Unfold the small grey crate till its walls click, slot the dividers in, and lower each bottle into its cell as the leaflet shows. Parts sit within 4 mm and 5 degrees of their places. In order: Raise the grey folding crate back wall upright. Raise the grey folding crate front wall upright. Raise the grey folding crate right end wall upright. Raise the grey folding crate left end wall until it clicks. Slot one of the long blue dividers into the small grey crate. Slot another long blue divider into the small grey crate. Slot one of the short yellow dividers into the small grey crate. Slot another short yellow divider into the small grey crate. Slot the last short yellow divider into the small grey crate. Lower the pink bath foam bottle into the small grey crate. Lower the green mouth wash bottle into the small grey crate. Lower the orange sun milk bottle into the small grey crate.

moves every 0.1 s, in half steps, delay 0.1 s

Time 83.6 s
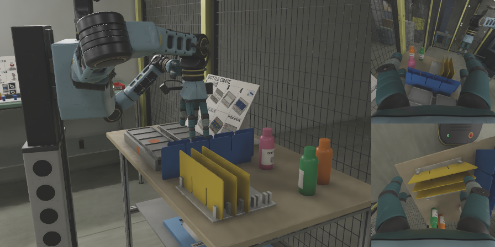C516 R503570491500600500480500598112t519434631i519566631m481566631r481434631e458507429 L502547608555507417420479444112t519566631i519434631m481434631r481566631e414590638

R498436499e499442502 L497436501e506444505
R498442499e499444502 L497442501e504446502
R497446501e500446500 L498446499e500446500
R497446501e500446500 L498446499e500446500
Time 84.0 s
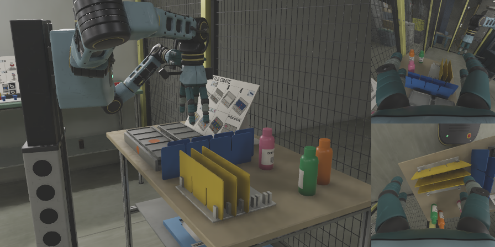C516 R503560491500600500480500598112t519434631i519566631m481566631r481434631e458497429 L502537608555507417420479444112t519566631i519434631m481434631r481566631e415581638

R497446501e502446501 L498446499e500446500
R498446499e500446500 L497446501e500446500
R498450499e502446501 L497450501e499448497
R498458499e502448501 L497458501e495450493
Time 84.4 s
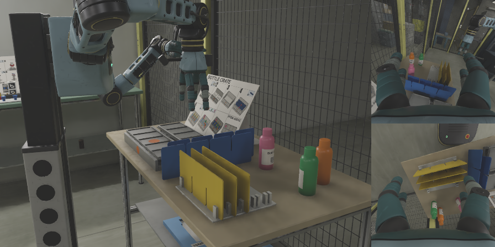C516 R503552491500600500480500598112t519434631i519566631m481566631r481434631e458491429 L502529608555507417420479444112t519566631i519434631m481434631r481566631e415574639

Le495466493
hold
hold
hold
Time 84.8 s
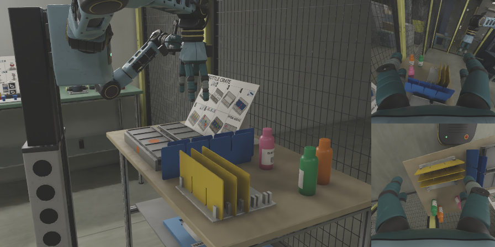C516 R503547491500600500480500598112t519434631i519566631m481566631r481434631e458484429 L502524608556507417420479444112t519566631i519434631m481434631r481566631e414567637

hold
B497507507
B491519519
B484534533
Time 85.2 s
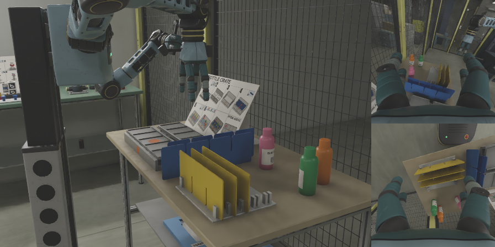C516 R503548493499600501479499598112t519434631i519566631m481566631r481434631e459484433 L501524610557508418420479443112t519566631i519434631m481434631r481566631e409567641

B479545544
B475551551
B474552553
B477549549
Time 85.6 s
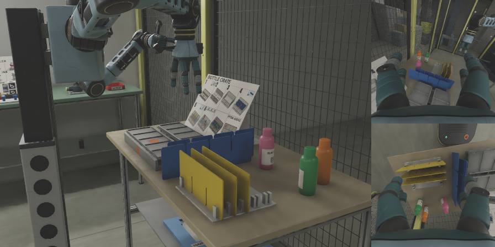C516 R496547519500600500468500595112t519434631i519566631m481566631r481434631e460483452 L481524636565507425427479435112t519566631i519434631m481434631r481566631e390567653

B481540540
B487527527
R504502491 B494513513
hold
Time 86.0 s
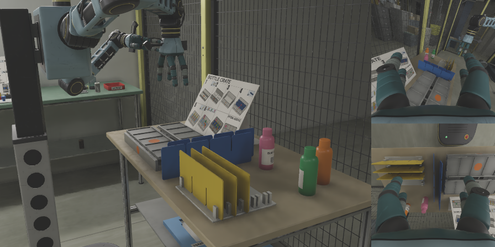C516 R486547546500600500457500590112t519434631i519566631m481566631r481434631e459484475 L457524660574507433435479427112t519566631i519434631m481434631r481566631e365567666

hold
hold
hold
hold
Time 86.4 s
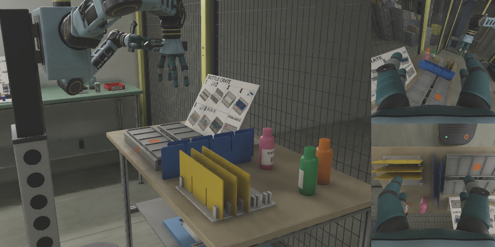C516 R487548545499600500457500590112t519434631i519566631m481566631r481434631e459484474 L458524658574507433436479426112t519566631i519434631m481434631r481566631e365567666

hold
hold
hold
hold
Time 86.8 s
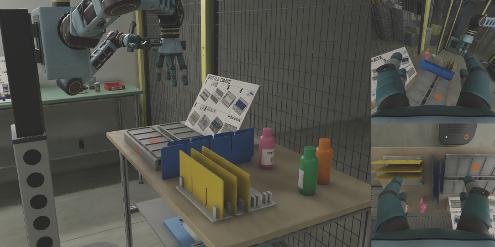C516 R487547545500600500457500590112t519434631i519566631m481566631r481434631e459484475 L458524659574507433436479426112t519566631i519434631m481434631r481566631e365567666

hold
hold
R502498496501506503500 L502510496505500503500
R508500493503514508500 L509522491512502503500
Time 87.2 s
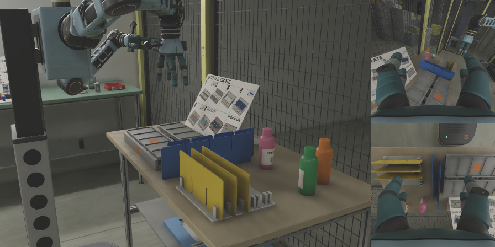C516 R487547545500600500457500590112t519434631i519566631m481566631r481434631e459484474 L458524659574507433436479426112t519566631i519434631m481434631r481566631e365567666

R517500488506524514500 L517536484521502508500
R523500484507530517500 L521546479527504509500
R527500482509536518500 L524556474532504511500
R527498480508538520500 L526564473536504513500
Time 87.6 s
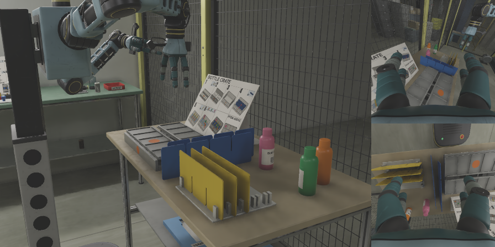C516 R490547544492600504470494595112t519434631i519566631m481566631r481434631e459487473 L461531656572518433435485425112t519566631i519434631m481434631r481566631e365566668

R527500480510540520500 L527568471538504514500
R528498478509540522500 L529568472538504514500
R530500479509542522500 L529568472538504514500
R528500478509542522500 L530568470540504515500e524490518
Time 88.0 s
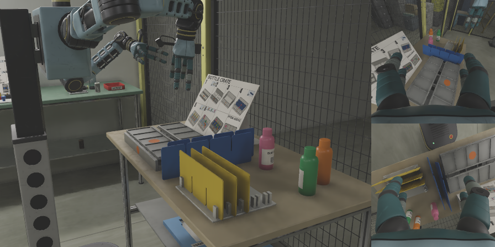C516 R494547541483598512490487599112t519434631i519566631m481566631r481434631e459490472 L465541652569535437434495425112t519566631i519434631m481434631r481566631e365564671

R529500481509542522500 L530570470540504515500
R527500480510540520500 L530570470540504513500
R528500478510540520500 L530568470539506512500
R527500480510540520500 L530568470538506514500
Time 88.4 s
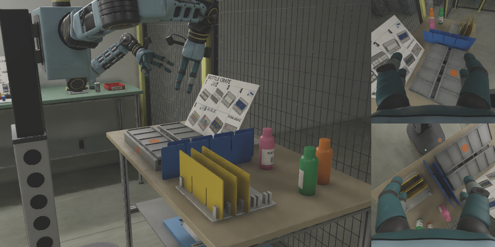C516 R500547537473593524519481596112t519434631i519566631m481566631r481434631e459495471 L471555647563555446432508427112t519566631i519434631m481434631r481566631e371562675

R528500478509540522500 L530568470538504514500
R527500480509540522500 L530570470540504515500e550498498
R527500480509542522500 L530570470540504513500e552500489
R526500479509542522500 L531568468539504512500e556502485
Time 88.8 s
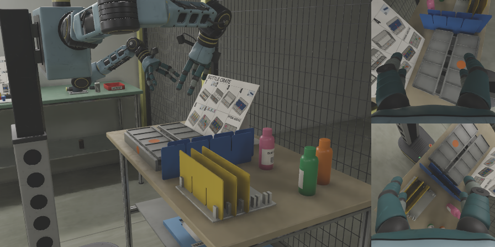C516 R505547534468588536544480588112t519434631i519566631m481566631r481434631e459497471 L477567642557571458428518432112t519566631i519434631m481434631r481566631e379562675

R526500479510540520500 L530568470538504514500e557500483
R526500479510540520500 L530570470538504514500e559500479
R527500482510540520500 L530570470538504514500e560500476
R527500480509542522500 L530570470539504512500e560500471
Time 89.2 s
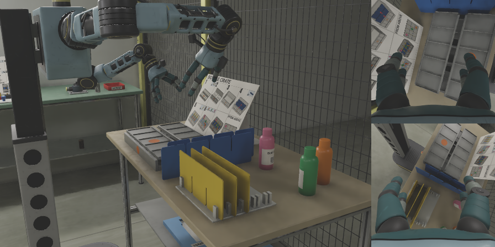C516 R510547531468581549566482573112t519434631i519566631m481566631r481434631e459500470 L482579637550583474425526439112t519566631i519434631m481434631r481566631e388562672

R526500479509542522500 L531570468539506512500e560498467
R525498481509542522500 L529570467539506512500e565490471
R525500481511540523500 L530570466538506514500e572478479
R525500481510540520500 L528568469538504514500e576468486
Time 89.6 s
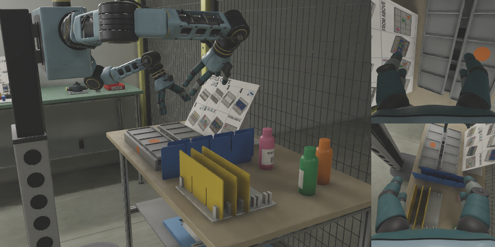C516 R515547528471574561583488554112t519434631i519566631m481566631r481434631e458503470 L488592632543590492421533448112t519566631i519434631m481434631r481566631e398560667

R522500482510538520500 L526564473534504512500e575464483
R519498483509536518500 L524556478531504510500e567466477
R515498487508530515500 L519546480525504508500e554472475
R511498490506522512500 L514534485520502505500e543480476
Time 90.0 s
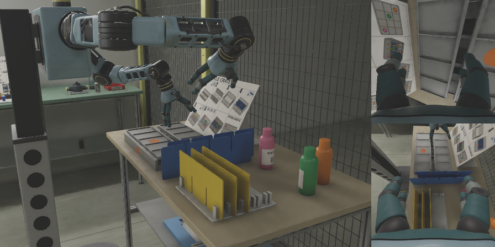C516 R519547525476567570593495537112t519434631i519566631m481566631r481434631e458507469 L492602628536593508417536456112t519566631i519434631m481434631r481566631e407556665

R504498495503514508500 L507520490
Re501494498
L499502502502500501500
R493498501
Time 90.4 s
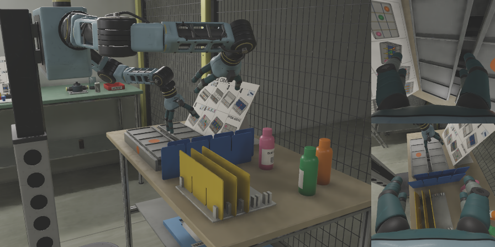C516 R522547524479564574596500527112t519434631i519566631m481566631r481434631e457509469 L494606626534593516416538460112t519566631i519434631m481434631r481566631e413554662

hold
hold
hold
hold
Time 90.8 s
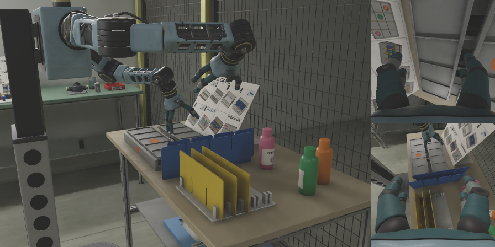C516 R521547524479564574596500527112t519434631i519566631m481566631r481434631e457509469 L494606626534593516416537460112t519566631i519434631m481434631r481566631e413554662

hold
L496498500
L495496502
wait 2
L497500501
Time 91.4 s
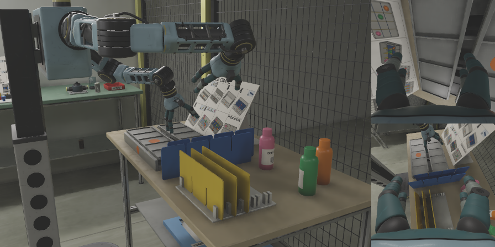C516 R521547524479564574596500527112t519434631i519566631m481566631r481434631e457509469 L494606626534593516416537460112t519566631i519434631m481434631r481566631e413554662

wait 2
L499516502e504494502
L499534502e507490503
L501548503e510488503
L499552502e510488503
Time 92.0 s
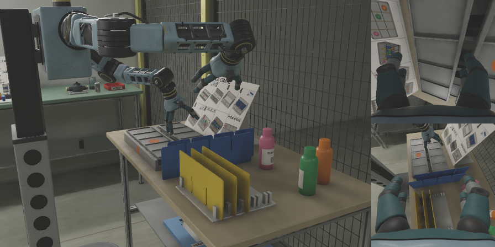C516 R521547524480564574596500527112t519434631i519566631m481566631r481434631e457509469 L494608626534593516416537461112t519566631i519434631m481434631r481566631e413553662

L499550502498502499500e513486502
L497544501499502497500e513486502
L501526503502500492500e511486505
L503506504507500486500e507488508
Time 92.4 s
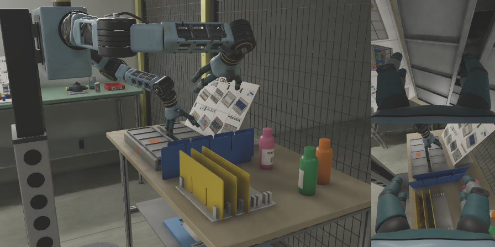C516 R521547524480564574596500527112t519434631i519566631m481566631r481434631e457509469 L495617626534593516416538461112t519566631i519434631m481434631r481566631e415551663

L501492503509500482500
L497484501510500480500e499490515
L492480498510500474500e500486518
L490476497513500469500e506478520
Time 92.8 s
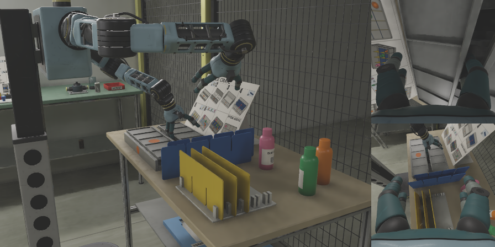C516 R521547524479564574596500527112t519434631i519566631m481566631r481434631e457509469 L495617627543588521421548463112t519566631i519434631m481434631r481566631e416549665

L487470494515500465500e524456520
L486466491518500462500e550424511
L486464493518500462500e572398493
L487464498517500464500e577390475
